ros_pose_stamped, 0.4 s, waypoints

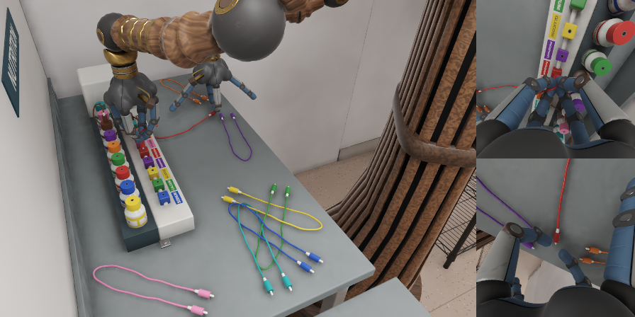R 572 -77 894, -1 0 -100, 49 -87 0, 26, tips 0 -23 163, 144 0 160, 0 22 163, -146 0 157. L 675 259 984, -3 -1 -100, -16 99 0, 1, tips 0 13 179, 9 -2 179, -1 -8 179, -9 0 179. Base. Camera 219 988 1562, 19 -75 -63, -97 -24 1
right_pose: {position: {x: 0.5723, y: -0.0770, z: 0.8944}, orientation: {x: -0.967, y: -0.255, z: 0.004, w: 0.000}}
right_gripper: {position: 0.0256}
right_thumb: {thumb_x: 0.0000, thumb_y: -0.0227, thumb_z: 0.1626}
right_index: {index_x: 0.1439, index_y: 0.0001, index_z: 0.1595}
right_middle: {middle_x: -0.0003, middle_y: 0.0225, middle_z: 0.1630}
right_ring: {ring_x: -0.1460, ring_y: -0.0004, ring_z: 0.1574}
left_pose: {position: {x: 0.6753, y: 0.2589, z: 0.9839}, orientation: {x: 0.080, y: -0.997, z: 0.004, w: 0.015}}
left_gripper: {position: 0.0007}
left_thumb: {thumb_x: 0.0000, thumb_y: 0.0125, thumb_z: 0.1790}
left_index: {index_x: 0.0089, index_y: -0.0020, index_z: 0.1788}
left_middle: {middle_x: -0.0006, middle_y: -0.0078, middle_z: 0.1789}
left_ring: {ring_x: -0.0095, ring_y: -0.0004, ring_z: 0.1792}
base: {forward: 0.0000, left: 0.0000, turn_left: 0.000}

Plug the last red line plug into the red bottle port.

right_pose: {position: {x: 0.5720, y: -0.0772, z: 0.8598}, orientation: {x: -0.965, y: -0.260, z: -0.002, w: -0.002}}
right_gripper: {position: 0.0225}
right_thumb: {thumb_x: 0.0000, thumb_y: -0.0207, thumb_z: 0.1626}
right_index: {index_x: 0.1468, index_y: 0.0003, index_z: 0.1567}
right_middle: {middle_x: -0.0003, middle_y: 0.0195, middle_z: 0.1630}
right_ring: {ring_x: -0.1461, ring_y: -0.0004, ring_z: 0.1572}
left_pose: {position: {x: 0.6748, y: 0.2587, z: 0.9701}, orientation: {x: 0.080, y: -0.997, z: 0.003, w: 0.016}}
left_gripper: {position: 0.0000}
left_thumb: {thumb_x: 0.0000, thumb_y: -0.0045, thumb_z: 0.1690}
left_index: {index_x: -0.0152, index_y: -0.0001, index_z: 0.1627}
left_middle: {middle_x: 0.0004, middle_y: 0.0162, middle_z: 0.1628}
left_ring: {ring_x: 0.0156, ring_y: -0.0005, ring_z: 0.1622}
base: {forward: -0.0003, left: 0.0000, turn_left: 0.000}
